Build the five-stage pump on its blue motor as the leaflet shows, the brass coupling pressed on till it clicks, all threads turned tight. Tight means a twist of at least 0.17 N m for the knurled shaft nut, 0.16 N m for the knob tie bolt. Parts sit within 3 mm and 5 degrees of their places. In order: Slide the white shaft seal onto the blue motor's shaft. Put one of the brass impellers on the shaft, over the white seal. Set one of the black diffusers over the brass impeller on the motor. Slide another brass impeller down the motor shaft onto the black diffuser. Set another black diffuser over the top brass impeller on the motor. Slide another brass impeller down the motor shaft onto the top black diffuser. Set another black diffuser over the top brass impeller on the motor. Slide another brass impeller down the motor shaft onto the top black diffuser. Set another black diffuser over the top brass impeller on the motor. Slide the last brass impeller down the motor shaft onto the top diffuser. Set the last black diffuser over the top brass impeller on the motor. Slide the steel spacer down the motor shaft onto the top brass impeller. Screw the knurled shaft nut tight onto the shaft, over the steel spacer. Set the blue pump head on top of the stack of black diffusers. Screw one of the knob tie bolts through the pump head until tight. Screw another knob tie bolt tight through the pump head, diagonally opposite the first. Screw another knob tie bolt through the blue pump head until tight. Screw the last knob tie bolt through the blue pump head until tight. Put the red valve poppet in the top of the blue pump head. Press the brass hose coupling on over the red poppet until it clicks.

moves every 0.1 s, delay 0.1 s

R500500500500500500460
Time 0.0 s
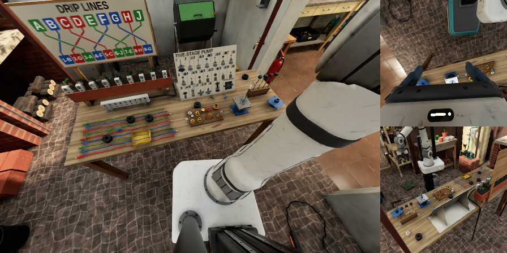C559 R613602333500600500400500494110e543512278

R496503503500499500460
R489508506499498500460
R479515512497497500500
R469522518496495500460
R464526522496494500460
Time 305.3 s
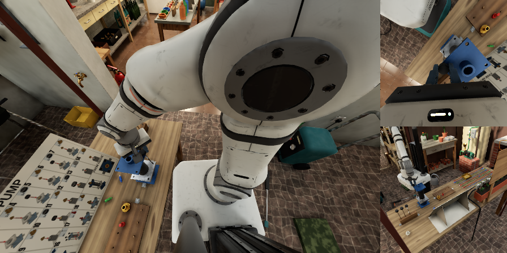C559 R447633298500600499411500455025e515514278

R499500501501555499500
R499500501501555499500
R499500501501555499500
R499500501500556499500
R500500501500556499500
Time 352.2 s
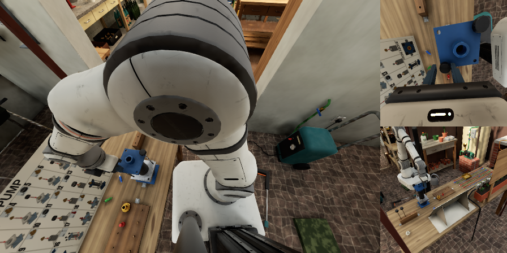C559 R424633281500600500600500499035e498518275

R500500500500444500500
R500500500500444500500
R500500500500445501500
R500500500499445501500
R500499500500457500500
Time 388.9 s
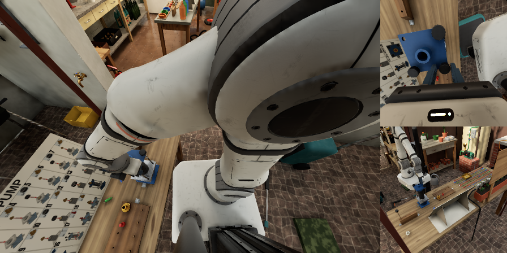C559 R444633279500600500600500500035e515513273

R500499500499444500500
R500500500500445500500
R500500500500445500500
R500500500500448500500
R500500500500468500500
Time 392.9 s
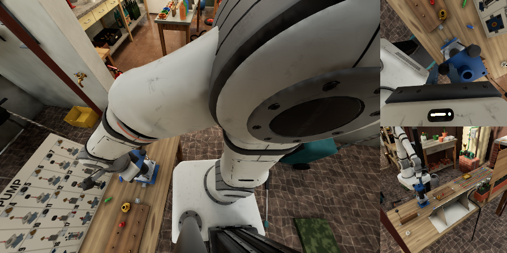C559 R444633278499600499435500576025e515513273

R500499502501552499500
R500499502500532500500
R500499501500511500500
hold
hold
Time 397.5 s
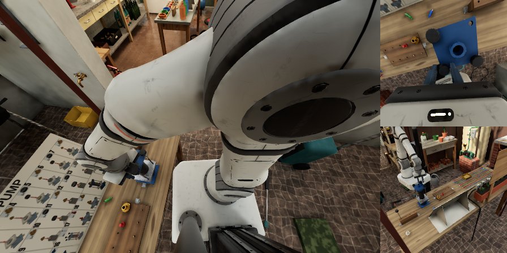C559 R443633279500600500534500594026e514514273

hold
hold
R500499499500504501500
R500499499500523501500
R500500499500544500500
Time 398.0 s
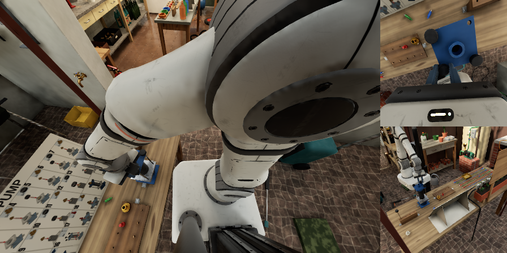C559 R444633279500600501546500589025e515514273

R500500499500554500500
R499499498500556500500
R499499498500556500500
R498500497500556500500
R498500497500556500500
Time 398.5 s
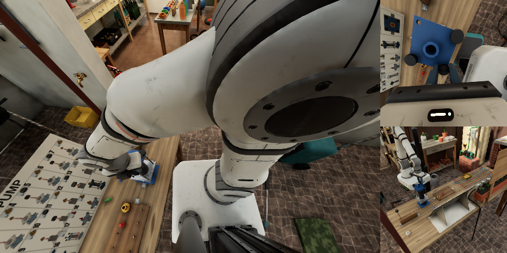C559 R444633279500600500600500507025e514514273

R497500497500557500500
R496500497500557500500
R495500497500556501500
R495500497500556501500
R494500498500556501500
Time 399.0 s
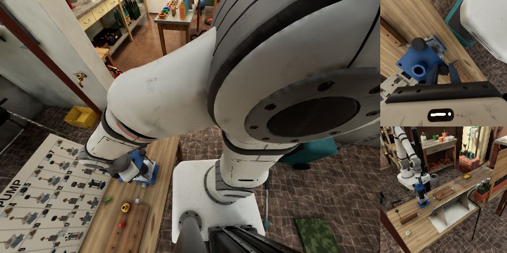C559 R444633279501600500556500417025e514514273

R494500498500556501500
R493500499500556502500
R493500500501557502500
R493500500501557502500
R493500501501556502500
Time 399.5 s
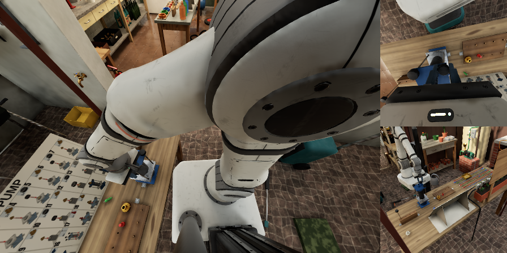C559 R445633278501600499456500410025e514514273

R493500502502556501500
R494500502502556501500
R494500503502556501500
R495499503502556501500
R496499503502556501500
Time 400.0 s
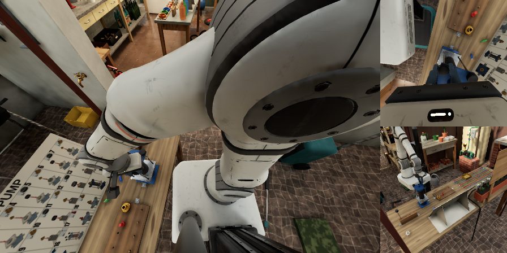C559 R444633278500600499400500493025e514514274

R496499504502556500500
R497499504501556500500
R498499503501556500500
R498499503501556500500
R499499503501556500500
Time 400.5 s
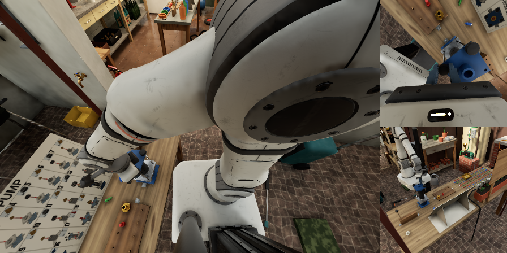C559 R444633278500600499443501582025e515514273

R499499502501553499500
R500499502501533499500
R500499501501512500500
hold
hold
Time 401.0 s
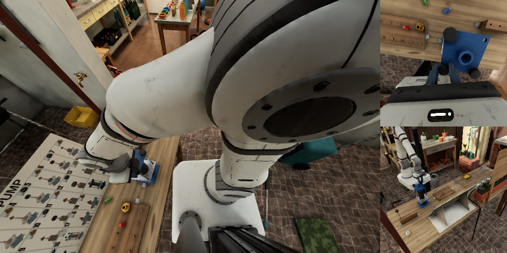C559 R444633278500600499491500600025e514514273

R500499501501500500510
hold
hold
hold
R500500499500496500500
R500500499500477500500
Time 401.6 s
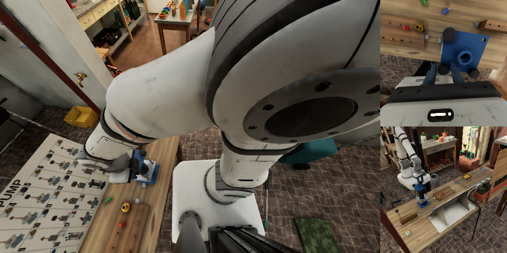C559 R443633279500600500488500599035e515514273

R500500500500457500500
R500500500500448500500
R500500500500446500500
R500500500500446500500
R500500500500446500500
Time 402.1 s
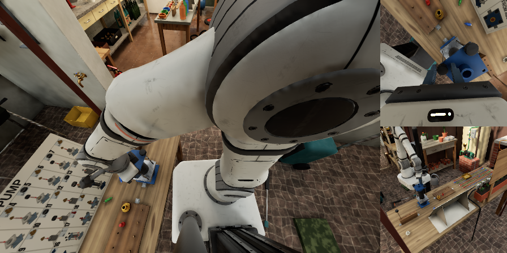C559 R443633278500600500414500551035e515514273

R500500500500446500500
R500500500500446500500
R500500500500446499500
R500500500500446499500
R500500500499446500500
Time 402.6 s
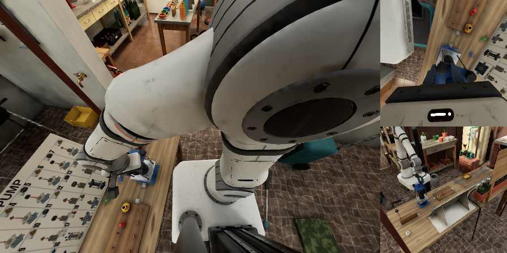C559 R443633278500600500412500453035e514514273

R500500500499446500500
R500499501500446500500
R500500500500446500500
R500500500500446500500
R500500500500446500500
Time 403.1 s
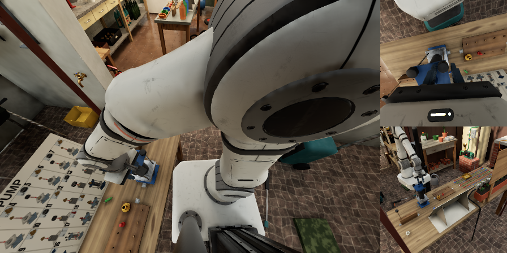C559 R443633279500600500494500400035e514514273

R500500500500446500500
R500500500500446500500
R500500500500446500500
R500499500500447500500
R500499500500447500500
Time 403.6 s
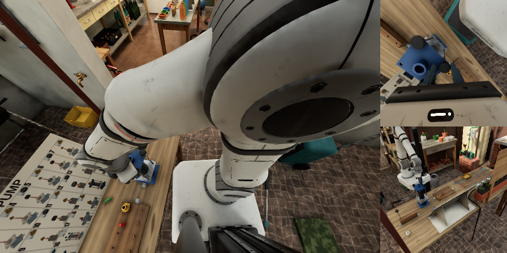C559 R443633279500600500581500442035e514514273

R500500500500446500500
R500500500500446500500
R500500500500450500500
R500500500500468500500
hold
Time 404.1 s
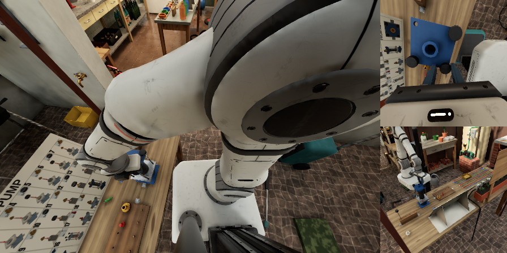C559 R443633278500600500597500526035e514514273

hold
hold
R500500501500500500465
hold
R500500500
hold
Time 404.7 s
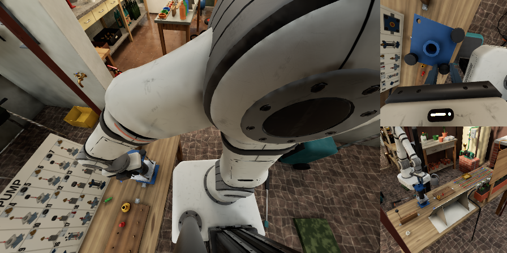C559 R444633279500600500596500527025e514514273

hold
hold
R496500499500512501500
R496500499500534501500
R496500499500550501500
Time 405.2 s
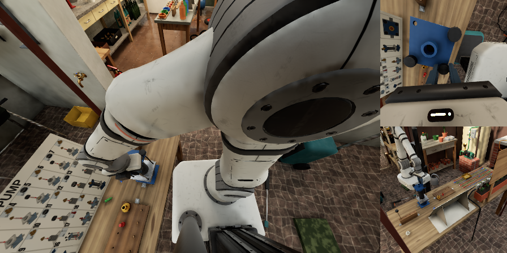C559 R444633279501600500600499505025e514514273

R496500499500555501500
R496500499500556501500
R495500499501556501500
R495500499501555501500
R495500499500555501500
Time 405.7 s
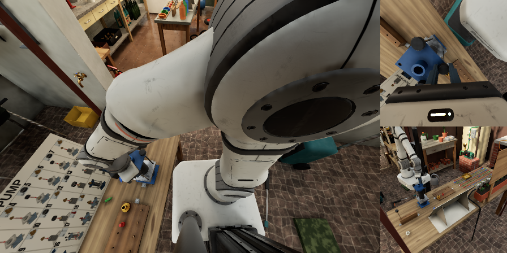C559 R444633279501600500556500417025e514514273

R495500499500556501500
R495500500501556501500
R494500500501555501500
R494500500501555501500
R494500501502556502500
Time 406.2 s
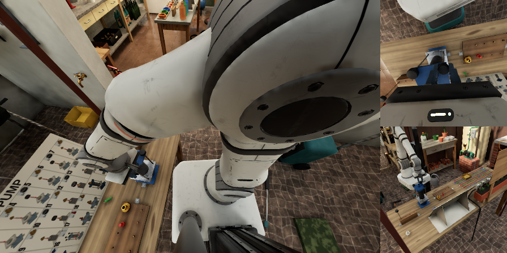C559 R444634278501600499458500409025e513514273

R495500501502556501500
R495500501501555501500
R495499501501555501500
R495499501502555501500
R495499501502555500500
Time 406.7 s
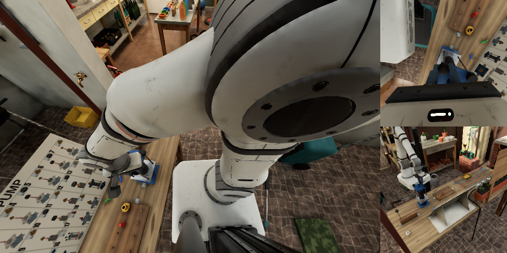C559 R444634278500600499401500489025e514514273

R496499501501556500500
R496499501501556500500
R496499501501555500500
R497499501500555500500
R497499501500543500500
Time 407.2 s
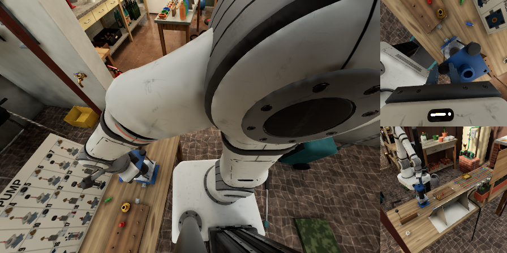C559 R444634278500600500440500580025e514514273

R497499501500522500500
hold
hold
R497499501500500501510
hold
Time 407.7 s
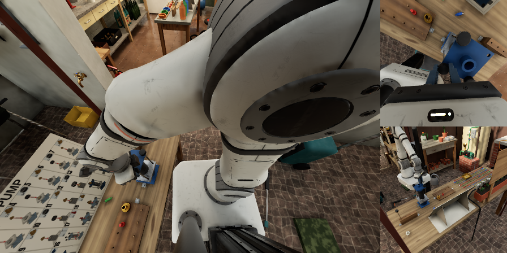C559 R444634279500600500456500590027e514514273

hold
hold
R501500500500497500500
R500500500500481500500
R500500500500463500500
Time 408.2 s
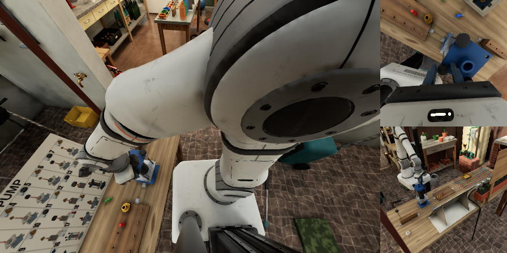C559 R443633279500600500445500584035e514514273

R500500500500455500500
R501500500500454500500
R500500500500454500500
R500500500500454500500
R500500500500454500500
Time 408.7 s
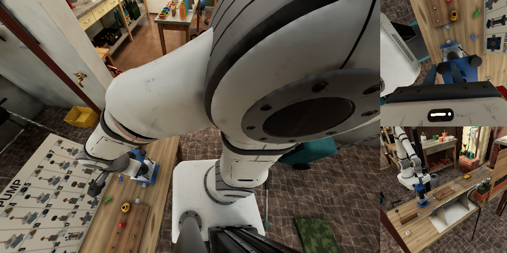C559 R443633279500600500401500513035e514514273

R501500500500454500500
R501500499500454500500
R500500499500454500500
R500499500500454500500
R500499500500457499500
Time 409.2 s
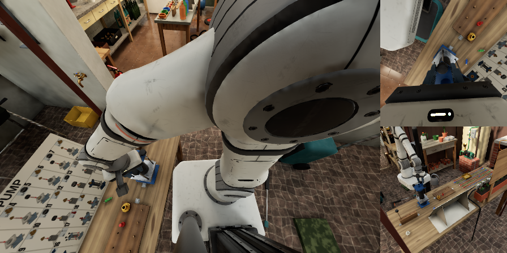C559 R444633278499600500426500433035e515514273

R500500500500473499500
R500500500500490500500
hold
hold
R500500500500501500465
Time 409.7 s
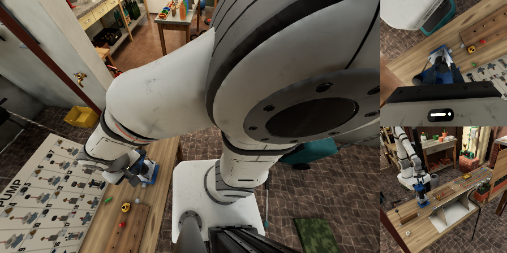C559 R444633278500600500445500417035e514514273

hold
hold
hold
hold
hold
R499500499500503500500
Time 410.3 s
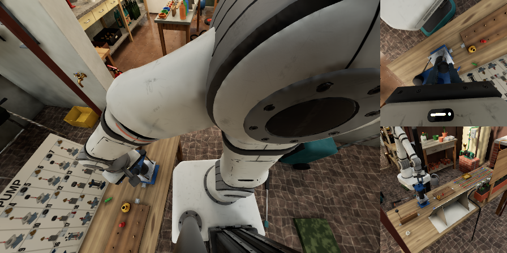C559 R444633279500600500444500417025e514514273

R499500499500519500500
R499500499500537500500
R499500498500545500500
R498500498500547500500
R498500498500547500500
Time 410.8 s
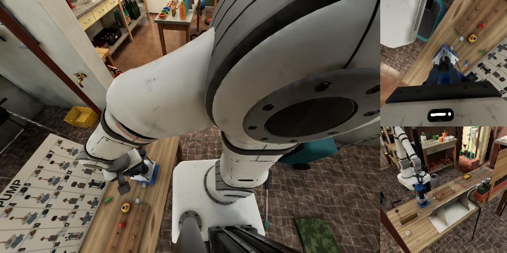C559 R444633279500600500410500457025e514514273

R498500498500547500500
R497500498500547500500
R497500498500547500500
R497500498500547500500
R496500498500547500500
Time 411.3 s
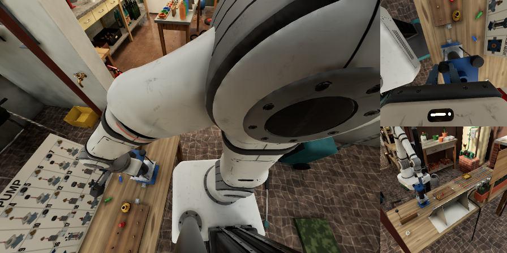C559 R444633279500600500409500541025e514514273

R496500498500547501500
R496500498500544501500
R496500498500528501500
R495500499500511501500
hold
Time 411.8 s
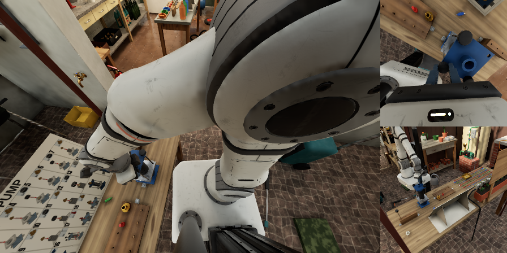C559 R444633279501600500455500589025e514514273

hold
R495500499500509501500
R495500499500517501500
R495500499500513501500
hold
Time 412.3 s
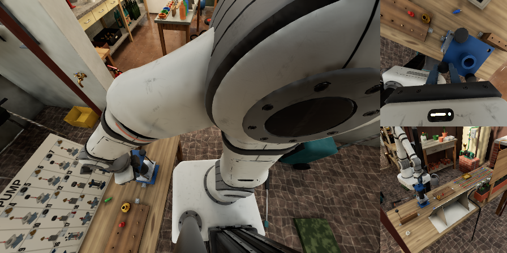C559 R444633279501600500468500595025e514514273

hold
R495500499500510501500
R495500499500517501500
R495500499500513501500
hold
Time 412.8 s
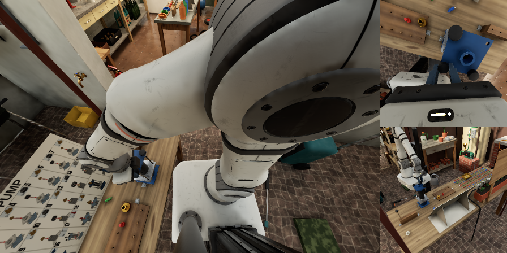C559 R444634278501600500483500598025e514514273

hold
R495500499500502502510
hold
hold
R499500500
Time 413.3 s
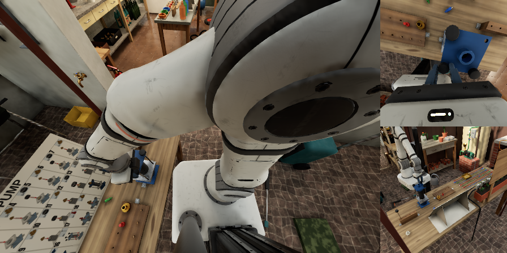C559 R444633278500600500485500599035e514514273

R501499501500499500500
R501500501500493500500
R500500500500487500500
R501500500500484500500
R502500500500483500500
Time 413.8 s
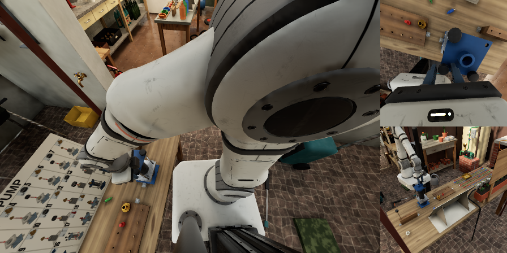C559 R444633279500600500476500597035e515514273

R502500500500483500500
R501500500500484500500
R500500500500490500500
hold
hold
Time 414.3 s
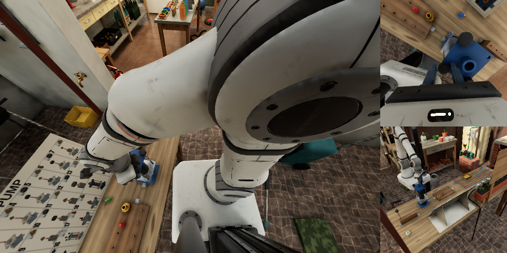C559 R444634278500600500449500586035e515513273

hold
R500499501500500500465
hold
R501500500
hold
hold
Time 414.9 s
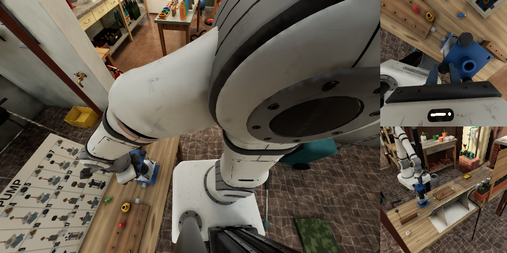C559 R444633279500600500449500586025e515513273

hold
R500500500500511500500
R500500500500529500500
R500500500500533500500
R500500500500519500500
hold
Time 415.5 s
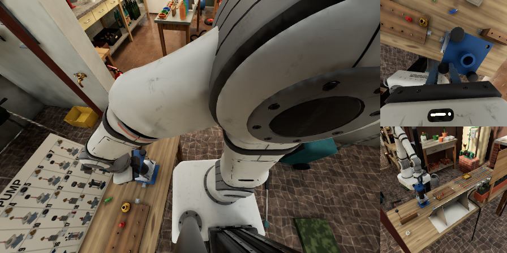C559 R444633279500600500480500598025e515513273

hold
R500500500500501500515
hold
hold
hold
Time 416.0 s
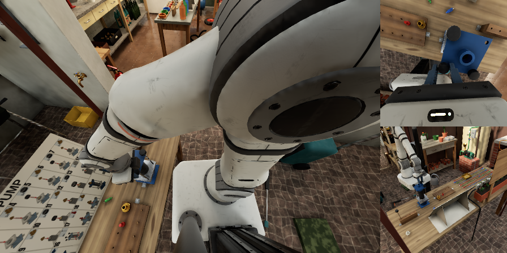C559 R444633279500600500481500598039e515513273

R500499500
R500491500
R500482501500499500500
R499475505500493500500
R497472511500486500500
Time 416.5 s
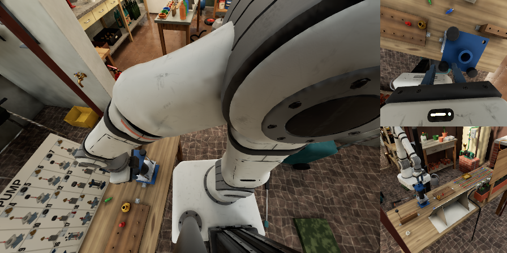C559 R444628279500600500480500598040e519513273

R494476520500483500500
R492483528500482500500
R490491533500481500500
R489497535500481500500
R490502535501481500500
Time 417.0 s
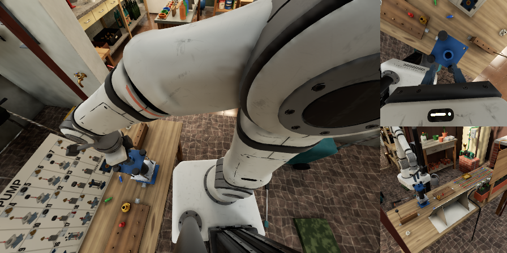C559 R440619293500600499449500586040e518513276

R490504535501481500500
R490506535500481500500
R489508535500481500500
R489509534501481500500
R490510534501482500500
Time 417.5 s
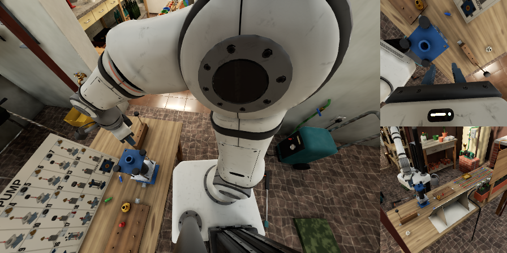C559 R434622312500600500422500562040e508516283

R490510534500482500500
R490511534500481500500
R490512533500481500500
R490512533501481501500
R490512533501482501500
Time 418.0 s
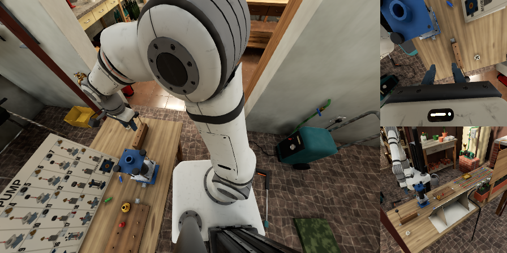C559 R429628330500600499405500531040e498521293

R490513533500482500500
R490514533500481500500
R490514533500481500500
R491514532501481500500
R491514532501482501500
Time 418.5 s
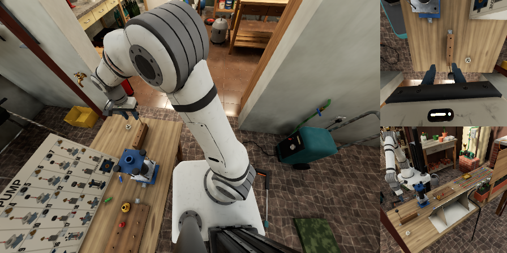C559 R423635348500600499400500496040e488529304

R491514531500483501500
R492513528500484500500
R493510521500487500500
R495507514501491500500
R498503507
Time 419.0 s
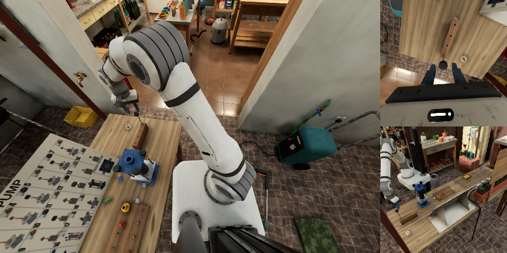C559 R419642362500600499405500468040e483537313

hold
hold
hold
R501506500
R502512500
R502516500
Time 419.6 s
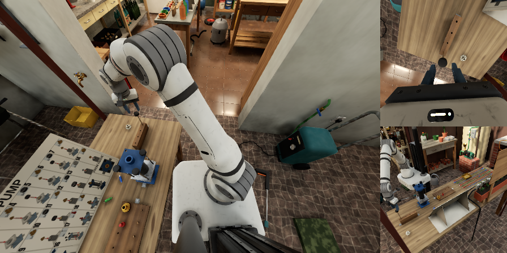C559 R419644364500600500406500466040e482538314

R501516500
R501513500
R501509500
R500505500
hold
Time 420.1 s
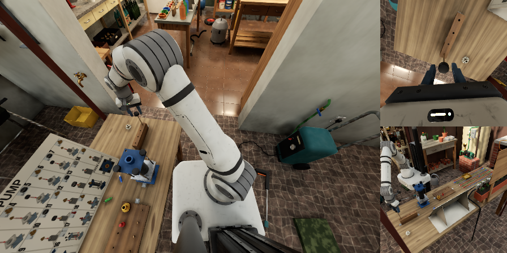C559 R419651364500600500406500466040e480540316

hold
hold
R501500500500500500460
hold
hold
R500499499
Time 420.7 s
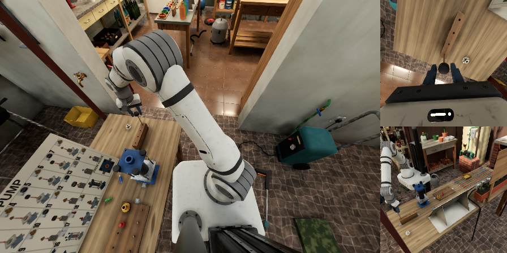C559 R419652364500600500406500466030e480540316

hold
hold
R500498500
R500497500
R500495500
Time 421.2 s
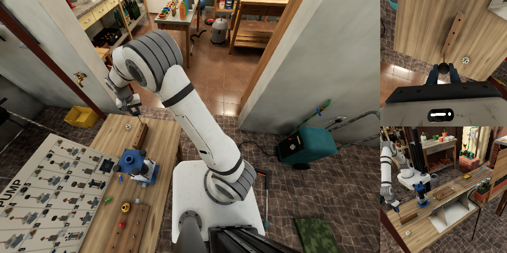C559 R419651364500600500406500466025e480540315

R500493500
R500491500
R500490500
R500492500
hold
